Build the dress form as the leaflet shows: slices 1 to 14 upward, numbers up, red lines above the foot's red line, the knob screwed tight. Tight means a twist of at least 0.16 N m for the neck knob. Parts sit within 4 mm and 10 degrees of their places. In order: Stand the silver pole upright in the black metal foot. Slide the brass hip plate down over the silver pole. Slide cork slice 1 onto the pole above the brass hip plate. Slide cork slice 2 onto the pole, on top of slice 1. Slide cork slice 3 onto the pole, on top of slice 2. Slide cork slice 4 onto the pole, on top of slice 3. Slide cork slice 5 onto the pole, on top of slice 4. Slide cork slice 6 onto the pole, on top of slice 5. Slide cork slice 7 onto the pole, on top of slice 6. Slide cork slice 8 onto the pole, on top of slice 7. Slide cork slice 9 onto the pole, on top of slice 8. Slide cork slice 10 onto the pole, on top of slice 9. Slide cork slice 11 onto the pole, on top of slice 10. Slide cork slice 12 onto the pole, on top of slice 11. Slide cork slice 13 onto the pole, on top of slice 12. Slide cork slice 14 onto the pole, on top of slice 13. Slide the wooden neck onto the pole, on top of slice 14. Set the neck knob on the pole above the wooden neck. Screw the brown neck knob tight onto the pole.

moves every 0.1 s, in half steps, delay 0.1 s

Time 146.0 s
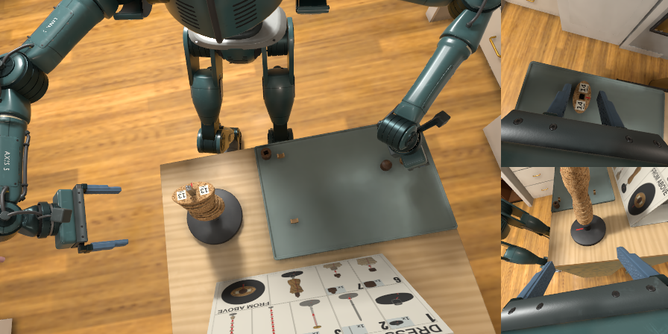C570 R414681289568571518525500403110e367641354 L591716334553585509517500401047e600640387

L500526500
hold
hold
hold
L500500500500502500483
hold
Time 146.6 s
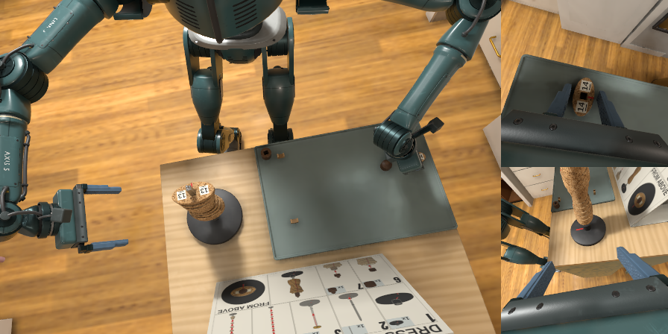C570 R414681289568571518525500403110e367641354 L591722334553585509517500401047e599641384

hold
hold
hold
hold
L498488500500500500493
L496470500500500500504
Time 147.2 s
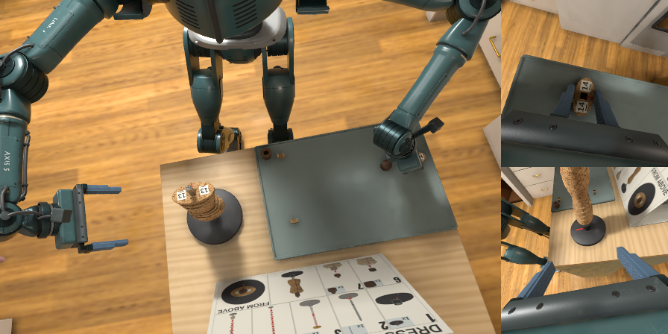C570 R414681289568571518525500403110e367641354 L591722333553585508516500401035e599641385

L486446496
L474424493
L456410487500516500500e498478500
L439402482500540500500e498476500
L423402477500558498500e498474496
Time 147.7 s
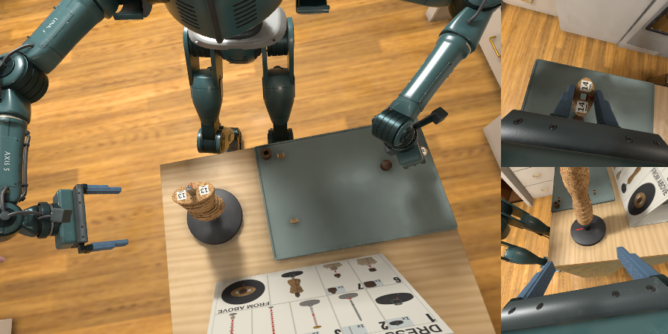C570 R414681289568571518525500403110e367641354 L585706332553585505511499401035e599638386

L411410473500570498500
L403416471500576500500
L399420471502578500500
L397426469502582500500
L393432469500582500500e487468478
